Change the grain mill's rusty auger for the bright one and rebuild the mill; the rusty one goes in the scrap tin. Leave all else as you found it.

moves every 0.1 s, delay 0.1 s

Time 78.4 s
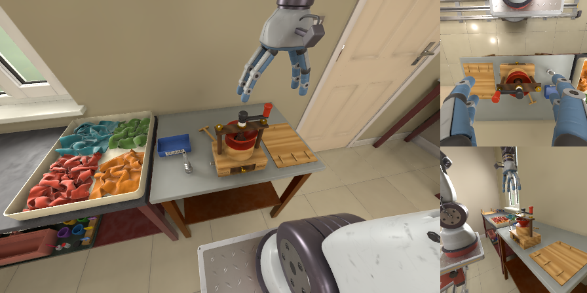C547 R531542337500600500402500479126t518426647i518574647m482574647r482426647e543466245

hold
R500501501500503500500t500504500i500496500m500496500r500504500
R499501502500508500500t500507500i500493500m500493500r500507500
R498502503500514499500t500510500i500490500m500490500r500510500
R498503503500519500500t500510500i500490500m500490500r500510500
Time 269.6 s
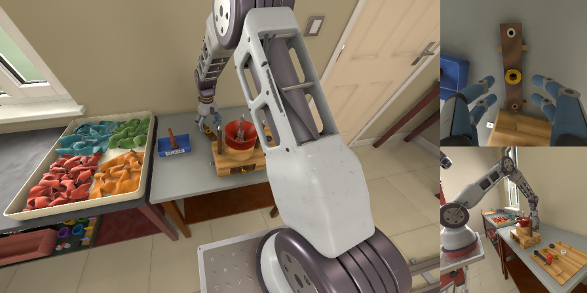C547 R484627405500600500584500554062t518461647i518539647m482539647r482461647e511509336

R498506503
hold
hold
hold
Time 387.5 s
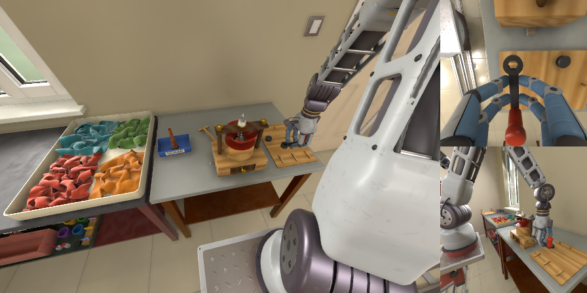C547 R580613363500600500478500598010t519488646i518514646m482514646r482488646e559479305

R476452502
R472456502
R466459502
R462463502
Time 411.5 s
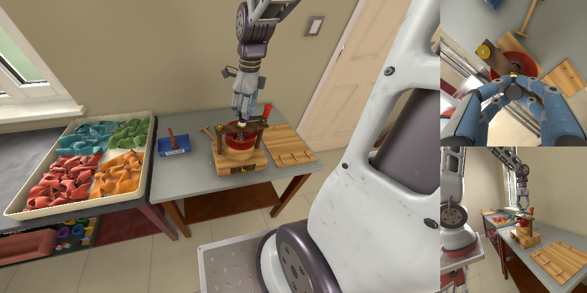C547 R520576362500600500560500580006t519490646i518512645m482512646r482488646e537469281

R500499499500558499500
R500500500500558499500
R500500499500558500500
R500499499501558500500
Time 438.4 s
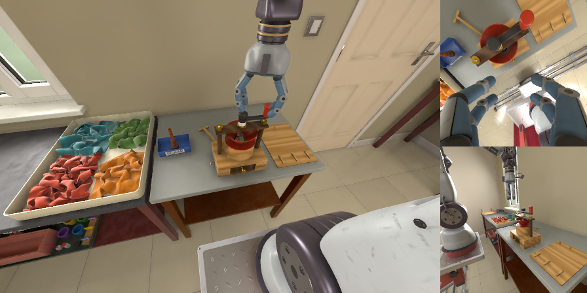C547 R525555339500600500595500468060t518462647i518538647m482538647r482462647e543466251

hold
hold
hold
hold
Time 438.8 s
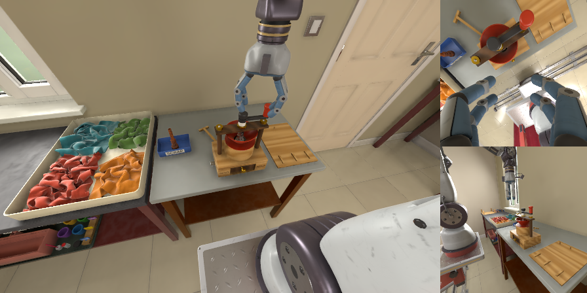C547 R525555339500600500595500468060t518462647i518538647m482538647r482462647e543466251

done
